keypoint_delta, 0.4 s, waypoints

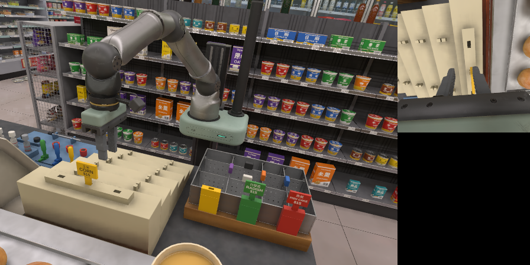R -194 332 526, 0 100 0, -25 0 -97, 32. Base. Camera 548, 5 43 90, 99 -11 0

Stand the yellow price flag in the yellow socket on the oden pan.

R446506496499501500499500500 B500500500
